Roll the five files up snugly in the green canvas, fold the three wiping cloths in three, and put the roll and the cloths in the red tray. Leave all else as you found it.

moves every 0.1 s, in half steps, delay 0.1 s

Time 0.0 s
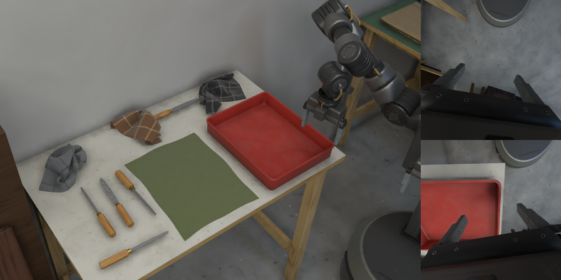C544 R595772545500600500575500434110e602705607 L648755464500600500575500434110e719685470

hold
B502500500
B507500500
B514500500
B521500500
B528500500
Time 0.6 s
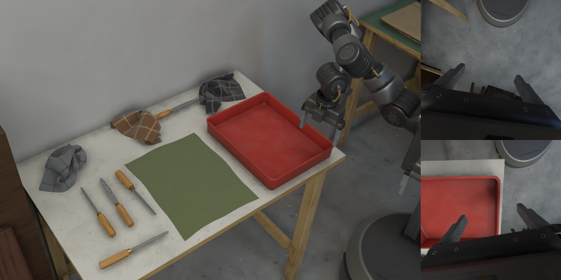C544 R593772543500600500575500434110e600705605 L645755461500600500575500434110e718685468

B535500500
B541500500
B547500500
B552500500
B558500500
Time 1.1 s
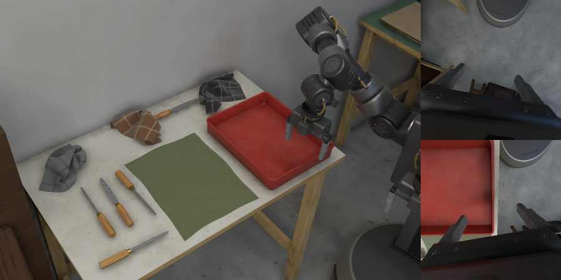C544 R579772527500600500575500434110e588705591 L632755445500600500575500434110e705685454

B561500500
B566500500
B569500500
B572500500
B573500500
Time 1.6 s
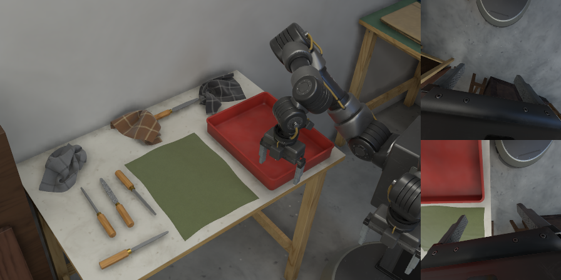C544 R557772501500600500575500434110e566705566 L609755419500600500575500434110e683685429

B573500500
B574500500
B574500500
B573500500
B572500500
